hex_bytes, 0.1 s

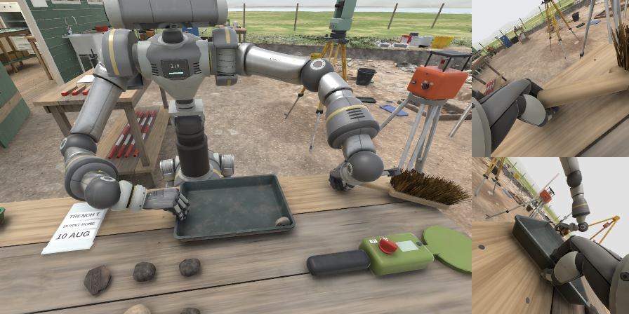R -152 470 391, 43 90 2, 86 -41 30, 0, tips 13 30 105, 18 44 106, 4 42 103, -10 40 102, -23 39 92. L 352 473 485, 25 97 1, 5 0 -100, 0, tips 10 -40 100, 19 -41 103, 3 -46 105, -10 -46 101, -23 -46 92. Camera 1348, 0 58 81, 100 0 0

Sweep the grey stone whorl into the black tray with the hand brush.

800800800800800800FC080080080080080080080980C804800800800800800800800800800800800800FFF8008008008008008007FE7F28018008008008037E8800
